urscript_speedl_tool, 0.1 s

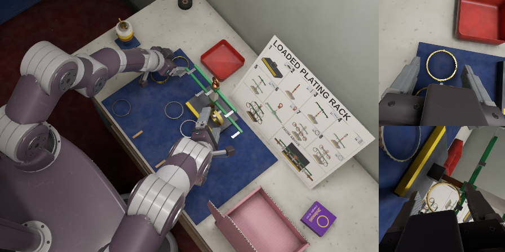R 80 1295 478, 25 42 88, -38 -79 48, 80. L -38 1332 712, 50 78 39, 62 0 -79, 77. Base. Camera 1387, 1 94 34, 100 -1 0

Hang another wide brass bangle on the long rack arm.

speedl(in_tool([0.083, 0.004, -0.185, 0.09, -0.13, 0.28]), a=5) # right
rq_move(37) # right
speedl(in_tool([-0.010, -0.003, 0.053, 0.00, 0.00, 0.00]), a=5) # left
rq_move(46) # left
set_base([0.000, 0.000, 0.00])
